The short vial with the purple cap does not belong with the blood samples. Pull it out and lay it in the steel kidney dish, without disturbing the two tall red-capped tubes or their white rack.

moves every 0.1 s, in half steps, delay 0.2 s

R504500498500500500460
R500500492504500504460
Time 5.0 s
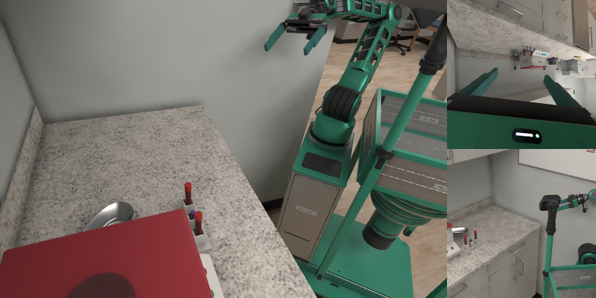C539 R554573471447537423577483439128e683562572

R492504482513502512460
R486510468525502520500
R481514455536500528500
R477518446544498532460e472426439
R472522439548496536460e466422431
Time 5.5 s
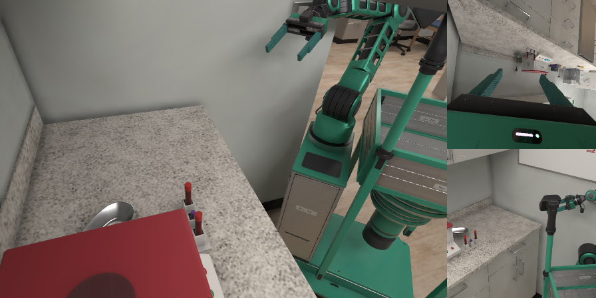C539 R551575465441542431578505437088e684553563

R471524437552494538461e460420422
R473522437555494535500e456422418
R472522436555492532500e447426416
R472522436555488529500
R472522436555486526500
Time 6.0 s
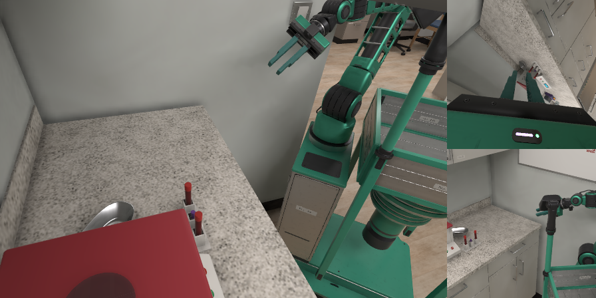C539 R542582448430551450571557458025e677535542

R473522432558484526500
R472522430556482525500
R472522430556480522500
R472522430555476521500
R472524428555472521500
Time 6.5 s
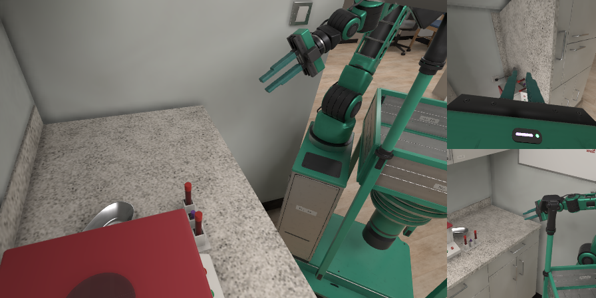C539 R534588431424555467557582507025e662521520

R472524428552470521500
R472522425550466519500
R473522423550464519500
R472522425550464519500
R473522423549464521500
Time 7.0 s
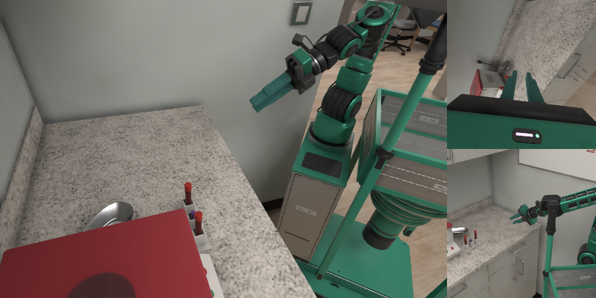C539 R525595411423556471531574560025e642515500

R470524423550464519500
R473522426549464518500
R473524426549464518500
R470524421549464521500
R465526411549464521500
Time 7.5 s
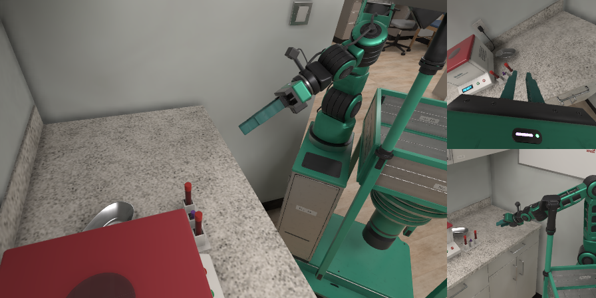C539 R517601391423557471494538592025e623515483

R462530402545468517500e424528414
R461530398534474513500
R464528401522482509500
R466526416510492507500
R476518434
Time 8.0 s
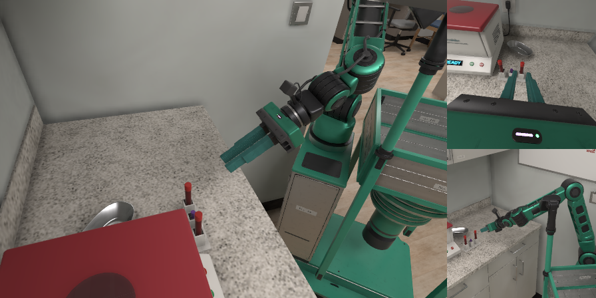C539 R506610365423557472466501594025e605522460

R486512457
R493504478
R498500490
hold
hold
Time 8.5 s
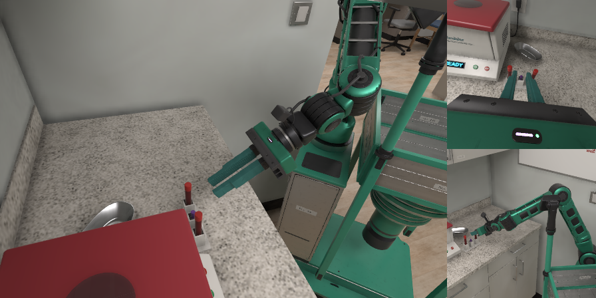C539 R502613355422556471465500594025e599528450

hold
hold
hold
R504498498
hold
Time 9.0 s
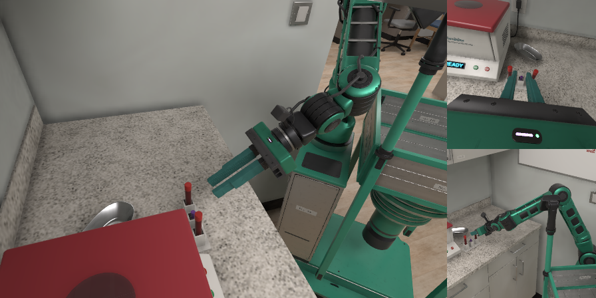C539 R502613355422556471465500594025e600527450

hold
R500502497
R493514496
R481532496
R469550493
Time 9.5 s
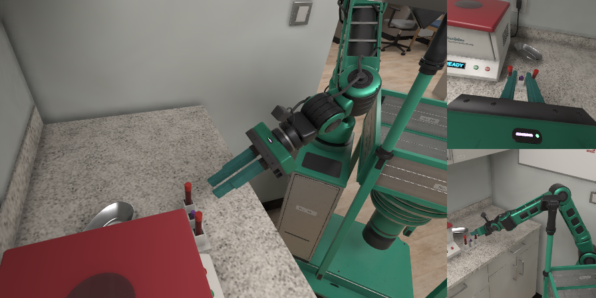C539 R502614355422556471465500594025e599528450

R461562489
R464556489
R471542490
R480526492
R488518495500500500484
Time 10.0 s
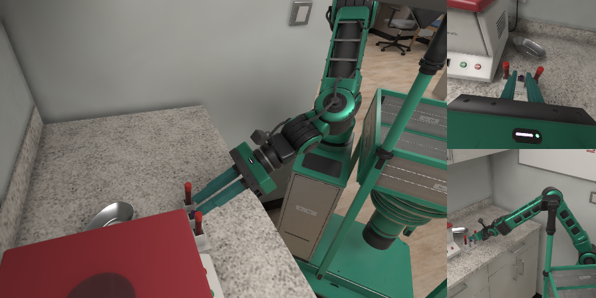C539 R492628352422556471465500594025e591535443

R497508497
R500504497
hold
hold
hold
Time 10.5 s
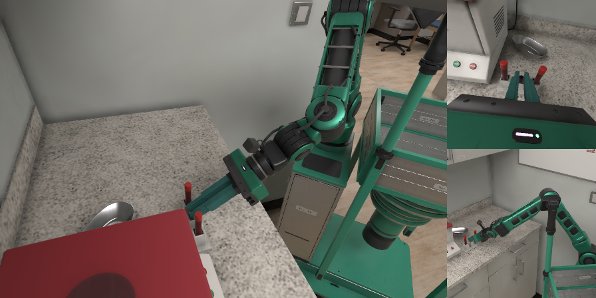C539 R490631352422556471465500594011e589536441

hold
hold
R504488498500500500497
R504474498
R501456499
